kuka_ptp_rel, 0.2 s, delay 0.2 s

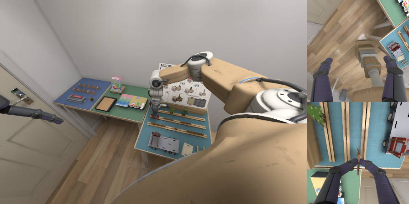R joints 79 35 -110 80 -63 -5 7, 409 -306 958, 1 0 -100, -64 77 0, 0, tips 0 -6 146, 0 8 146. L joints 131 16 -106 94 -84 39 -105, 376 161 1306, 0 0 -100, 0 -100 0, 126, tips 0 75 146, 0 -74 147. Torso joints 700. Base. Head -36 48. Camera 81 -48 1568, 54 -39 -75, -59 -81 0

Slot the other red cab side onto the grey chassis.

R: PTP_REL {A1 0.73, A2 -0.92, A3 1.97, A4 11.49, A5 -4.51, A6 -2.84, A7 12.17}
L: PTP_REL {A1 -0.02, A2 -0.03, A3 -0.05, A4 -0.08, A5 0.01, A6 0.01, A7 -0.07}
